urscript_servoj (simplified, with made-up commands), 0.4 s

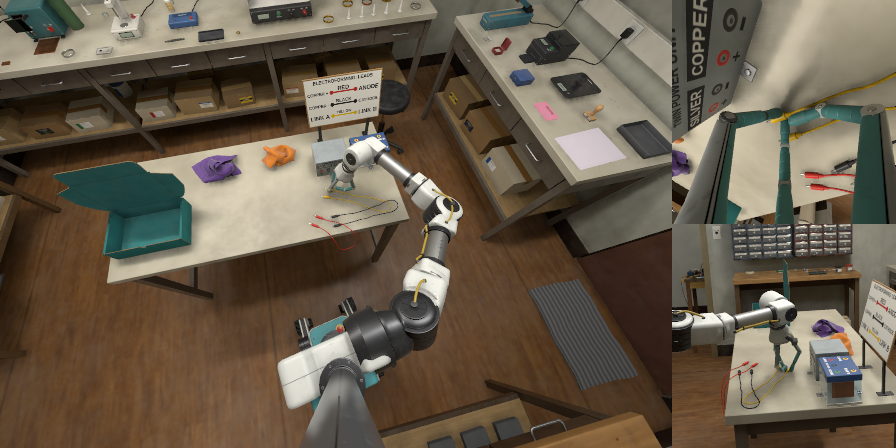R joints 65 51 -61 77 -98 75 27, 659 -243 832, 20 27 -94, -98 14 -17, 10, tips 0 -9 199, 12 6 167, -9 7 201. Torso joints 318. Base. Camera 85 -31 1820, 37 -15 -92, -38 -93 0
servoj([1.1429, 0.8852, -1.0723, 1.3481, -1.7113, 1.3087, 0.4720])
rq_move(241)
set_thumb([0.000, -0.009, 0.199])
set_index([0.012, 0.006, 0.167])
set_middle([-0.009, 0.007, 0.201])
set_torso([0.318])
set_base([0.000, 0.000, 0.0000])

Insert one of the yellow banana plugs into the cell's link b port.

servoj([1.1621, 0.8964, -1.0641, 1.3545, -1.7023, 1.3306, 0.4604])
rq_move(255)
set_thumb([0.000, 0.002, 0.195])
set_index([0.012, 0.007, 0.167])
set_middle([0.004, -0.007, 0.194])
